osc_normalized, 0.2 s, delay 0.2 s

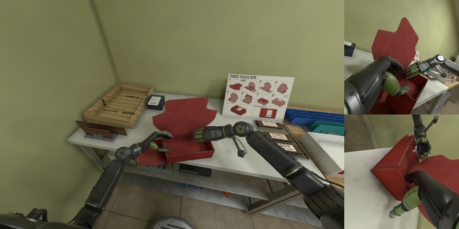R 543 -95 37, 53 18 -83, -32 95 1, 96, tips 15 -12 123, 21 104 125, 4 106 125, -13 107 121, -27 101 104. L 439 93 89, 7 -96 -26, -90 5 -43, 43, tips 15 -18 124, 21 -76 126, 4 -76 125, -13 -77 122, -26 -78 109. Base. Camera 104 15 580, 74 14 -66, 18 -98 0

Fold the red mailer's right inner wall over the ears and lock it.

[-0.008, -0.001, 0.000, -0.022, 0.047, 0.000, -1.00, 0.000, 0.000, 0.000, 0.000, 0.000, 0.000, 0.000, 0.000, 0.000, 0.000, 0.000, 0.000, 0.000, 0.000, 0.000, 0.000, 0.000, 0.000, 0.000, 0.000, 0.000, 0.01, 0.000, 0.000, 0.000, 0.000, 0.000, 0.000, 0.000, 0.000, 0.000, 0.000, 0.000, 0.000, 0.000, 0.000, 0.000, 0.000, 0.000, 0.000]
